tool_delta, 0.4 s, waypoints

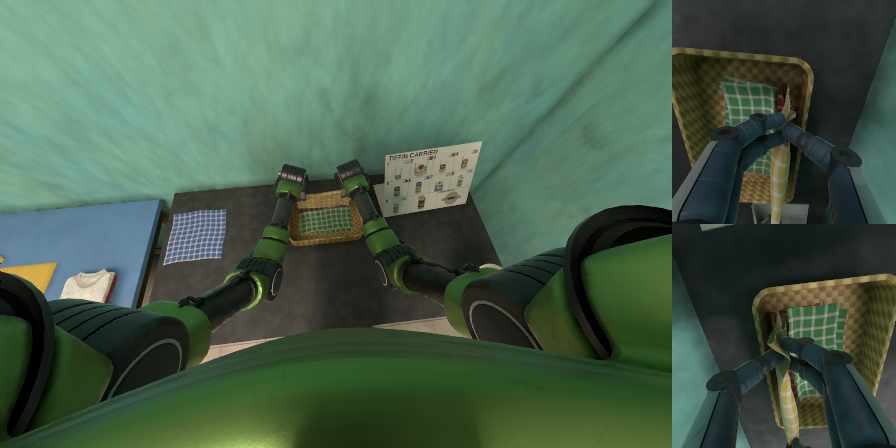R 40 826 549, 0 100 0, 10 0 -100, 0, tips 0 -8 143, 12 4 145, -12 4 145. L -149 826 531, 0 100 0, -10 0 100, 0, tips 0 7 142, 12 -7 144, -12 -5 144. Base. Camera 962, 0 90 43, 100 0 0

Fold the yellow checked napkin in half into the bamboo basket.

R500527522500500501500t500505497i500493497m500493497 L500473522500500501501t500496498i500504498m500503498 B500500500
